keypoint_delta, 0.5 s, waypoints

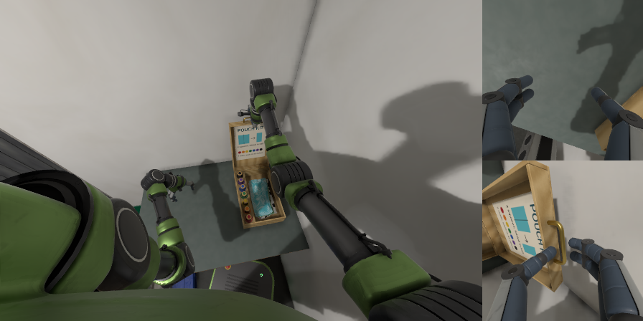R 56 559 664, -12 73 67, -13 -68 72, 19, tips 0 -18 145, 12 18 147, -12 18 147. L -315 849 377, 0 100 0, 82 0 57, 89, tips 0 53 146, 12 -53 147, -12 -52 147. Base. Camera 1016, 0 82 58, 100 0 0

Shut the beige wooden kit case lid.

R495505526506516474504517486t500499500i500500500m500500500 L500500500504500502496500497t500500500i500500500m500500500 B500500500
